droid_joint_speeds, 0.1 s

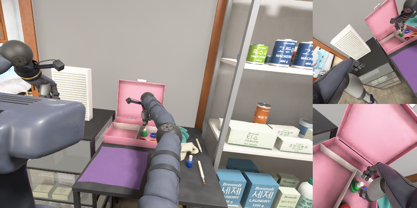R joints 107 16 -108 35 93 -62 29, 786 -228 81, 0 0 -100, 99 -14 0, 29, tips 15 25 124, 24 69 125, 6 69 126, -10 40 66, -21 39 59. L joints 134 38 -86 96 97 -98 59, 483 147 287, 0 0 -100, -100 0 0, 96, tips 15 12 123, 21 -106 124, 4 -106 125, -13 -107 122, -28 -104 102. Torso joints 451. Base. Camera -154 -187 545, 94 -10 -33, -7 -99 9

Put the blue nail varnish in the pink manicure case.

[0.39, 0.25, -0.42, 0.42, 0.37, -0.04, 0.08, 0.69, 0.000, 0.000, 0.000, 0.000, 0.000, 0.000, 0.000, 0.000, 0.000, 0.000, 0.000, 0.000, 0.000, 0.000, 0.000, 0.00, -0.01, 0.00, 0.00, 0.00, 0.00, 0.00, 0.00, 0.000, 0.000, 0.000, 0.000, 0.000, 0.000, 0.000, 0.000, 0.000, 0.000, 0.000, 0.000, 0.000, 0.000, 0.000, -0.001, 0.000, 0.000, 0.00]
